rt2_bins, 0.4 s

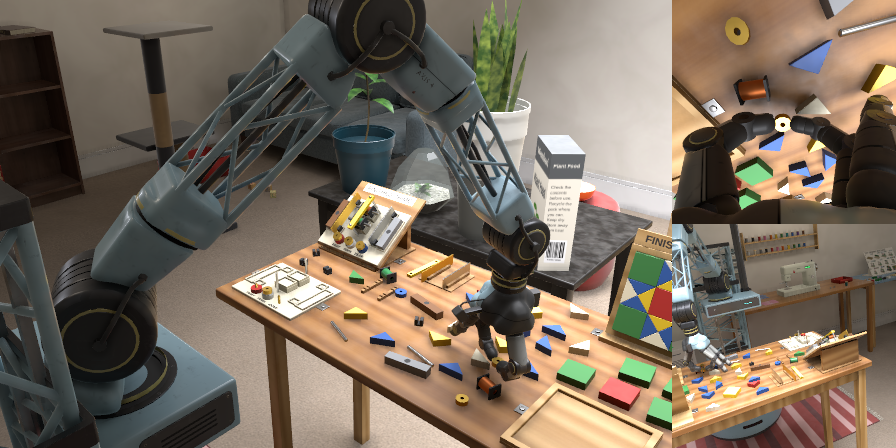R 664 -235 29, 4 6 -100, 48 88 8, 17, tips 0 -23 158, 30 111 168, 0 18 160, -30 108 169. Base. Camera -212 -713 754, 64 65 -41, 71 -71 -2

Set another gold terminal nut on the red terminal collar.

0 112 202 142 128 128 117 251 128 128 128 128 128 128 128 128 128 128 128 128 128 128 128
